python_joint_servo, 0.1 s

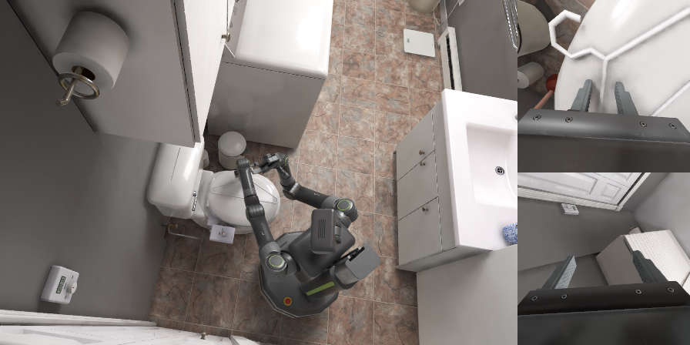R joints 56 -6 105 101 -44 46, 480 41 1017, -8 73 68, -18 -68 71, 90. L joints 66 -12 32 3 -94 95, 658 -9 453, -1 0 -100, -95 32 0, 35. Torso joints 297. Camera 44 569 2459, 27 -31 -91, -61 -78 9
right.servo_j([0.981, -0.104, 1.840, 1.755, -0.776, 0.802])
right.gripper.move(0.090)
left.servo_j([1.150, -0.210, 0.562, 0.047, -1.648, 1.664])
left.gripper.move(0.035)
torso.move(0.297)

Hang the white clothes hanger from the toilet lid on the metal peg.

right.servo_j([0.980, -0.104, 1.839, 1.757, -0.776, 0.800])
left.servo_j([1.153, -0.211, 0.519, 0.048, -1.607, 1.663])
